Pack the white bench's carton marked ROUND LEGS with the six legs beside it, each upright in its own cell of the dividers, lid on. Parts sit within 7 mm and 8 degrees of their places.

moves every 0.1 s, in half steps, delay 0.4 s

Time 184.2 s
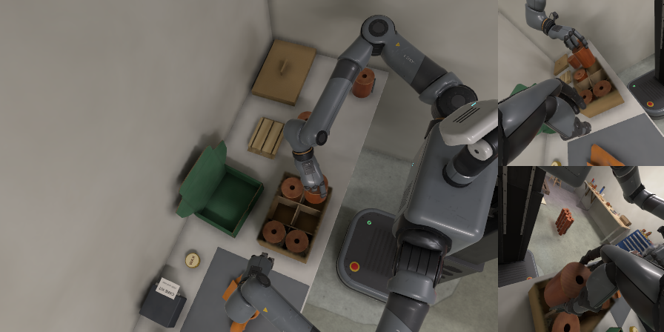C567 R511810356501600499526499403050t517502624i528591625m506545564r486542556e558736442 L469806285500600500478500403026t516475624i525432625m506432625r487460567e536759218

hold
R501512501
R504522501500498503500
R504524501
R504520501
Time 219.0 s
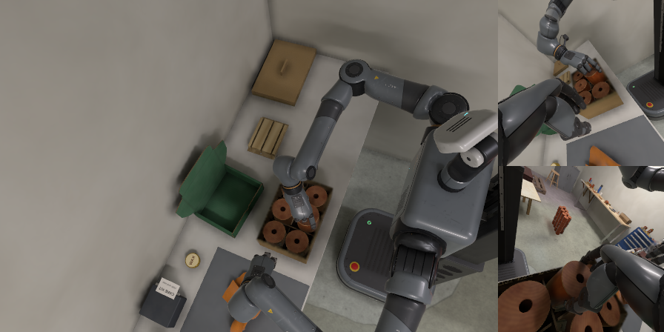C567 R503833337505600497526495404049t517504624i528594626m506545563r486542557e546768428 L471806285500600500478500403026t516475624i525432625m506432625r487460567e537766217

R503512500
hold
R500500500
hold
R500502500t501515500i499487501
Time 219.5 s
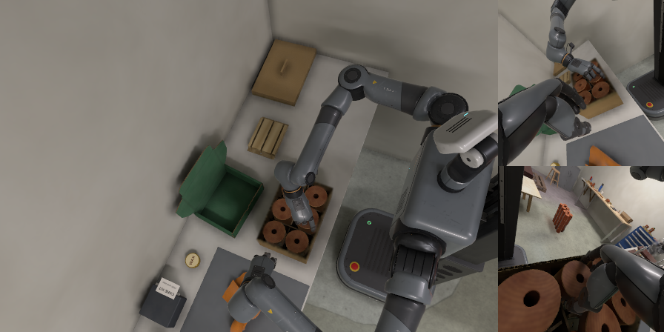C567 R503842337503600497526497404049t517504624i528595626m506545563r486542557e545771427 L471806285500600500478501403026t516475624i525432625m506432625r487460567e537767217

Rt500505500i499495500
Rt500499500i500501500
Rt500499500
Rt500498500i500502501
Rt500498500
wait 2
Rt500499500
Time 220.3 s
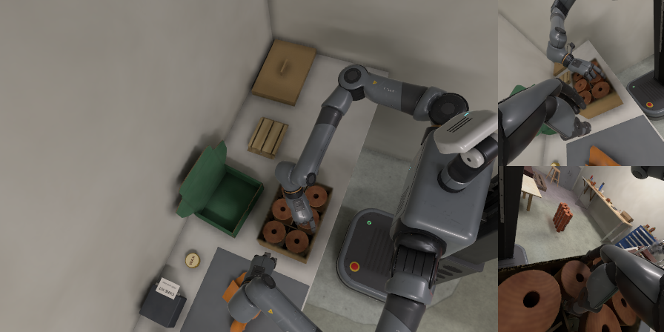C567 R503842337503600498526497404053t517502624i528597626m506545563r486542557e545771427 L471806285500600501478501403026t516475624i525432625m506432625r487460567e537767217

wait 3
R501498501
R501490501
R501476501
R501456501
R500444500t500499500m500500501r500500501
R500448500t500496500i500501500m500499504r500499503
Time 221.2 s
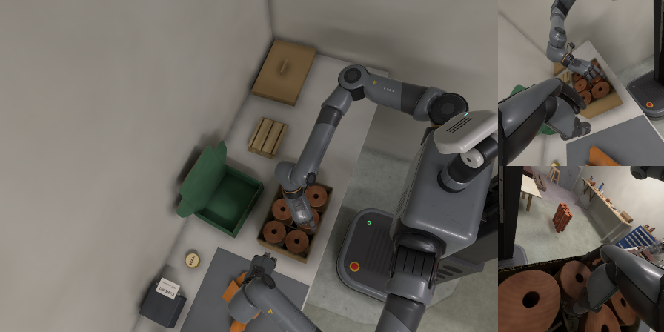C567 R503841337503600498526497404055t517500624i528598626m506545563r486542557e545770427 L471806285500600501478501403026t516475624i525432625m506432625r487460567e537767217

R500460500t500495500m500500506r500498506
R501478499i500499499m500500506r500498506
R500492500i500498499m500500506r500499506
Ri500499499m500499505r500500504
Ri500503498m500499504
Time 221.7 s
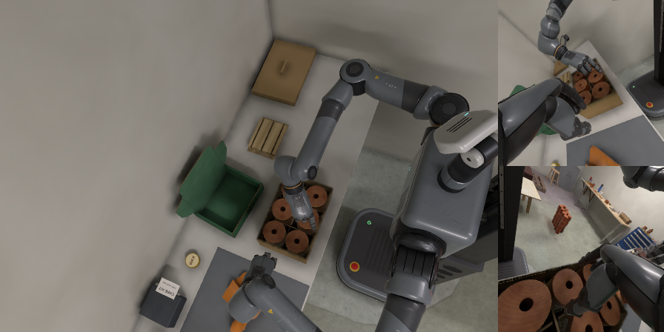C567 R503828337503600498526497404059t517496624i528598626m506545568r487541561e546765429 L471806285500600501478501403026t516475624i525432625m506432625r487460567e537767217

Ri501505498
Ri501505498r500500501
Ri501505498m500500501
R500502500i500504498
Ri500504498
Ri500504498
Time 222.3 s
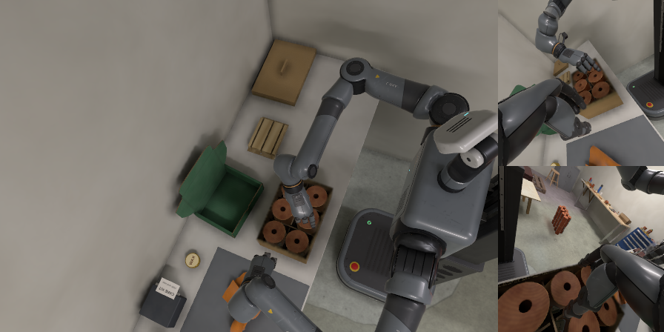C567 R503828337503600498526497404057t517495624i528593627m506544574r487540567e546765429 L471806285500600501478501403026t516475624i525432625m506432625r487460567e537767217

Ri500504498
Ri500504498
Ri501505498m500500501
Rt500498500i501507498m500501512
Rt500495499i501510497m500511531
Rt500493499i501512497m500540546
Rt500494499m500560536
Rm500545518
Rm500526501
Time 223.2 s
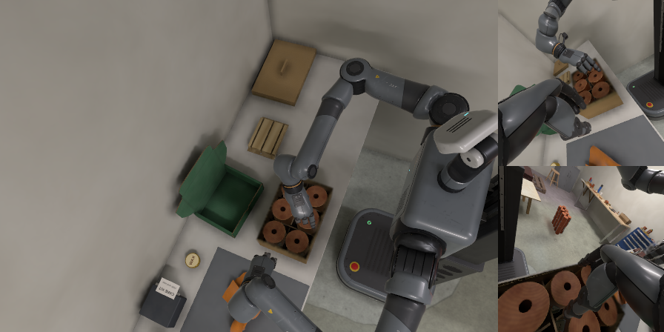C567 R503828337503600498526497404061t517493623i528596627m506544589r487540567e546765429 L471806285500600501478501403026t516475624i525432625m506432625r487460567e537767217

Ri500503499m500511499
hold
hold
hold
hold
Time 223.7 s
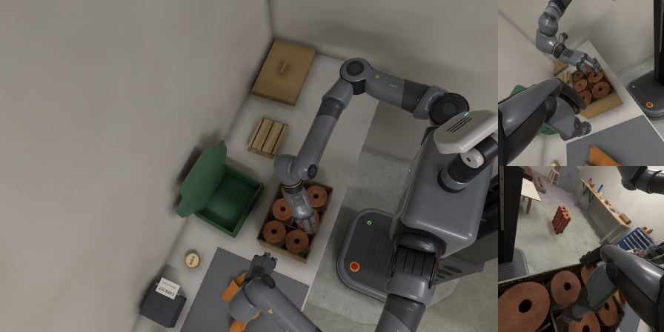C567 R503828337503600498526497404096t517487622i529605624m506605625r487540567e546765429 L471806285500600501478501403026t516475624i525432625m506432625r487460567e537767217

R499500516500506500500t500512502i499495501m500494500e509488514
R497500534500512500500t500518502i499489501m500489500
R494500559499522501500t500517501i499489501m500488500
R493502581499530501500t500512500i499488500m500488500
R492502596500534500500t500512500i499488500m500488500
R492504602500536500500t500514500i499488500m500488500e568486559
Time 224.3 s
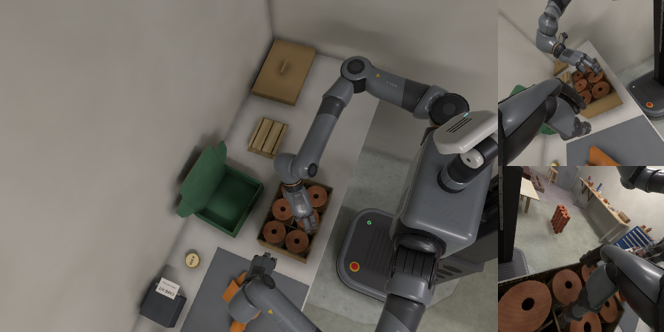C567 R502828342503600497520497402081t517500624i528598625m506599625r487540567e548763432 L471806285500600501478501403026t516475624i525432625m506432625r487460567e537767217

R490504600500538500500t500516500i499488500m500488500e568478554
R490504600500538500500t500512500i499488500m500488500
R490502600500538500500i499488500m500488500
R490500600500538500500t500501500i500495500m500490500
R492504602500538500500t500501500i499494500m500495500e561482527
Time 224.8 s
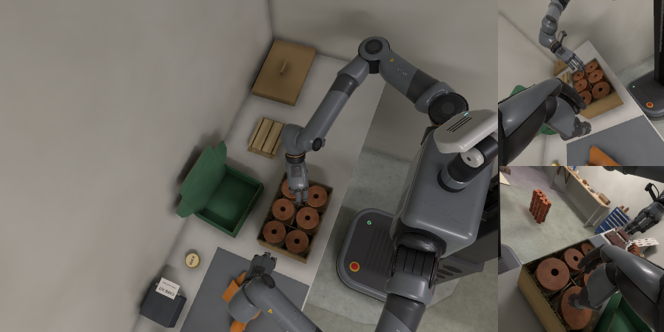C567 R500829365501600496490496401047t517519624i527581625m506582625r487540567e564760448 L471806285500600501478501403026t516475624i525432625m506432625r487460567e537767217

R492504602500538500500i500498500m500499500e555480521
R490504600500538500500t501508498i500495499m500497499r500500498e551486517
R490504600500538500500t500502500i500498500m500498500r500500499e551488514
R489502602500538500500t500499500i500499500r500500501e541486510
R489502602500538500500r500500501
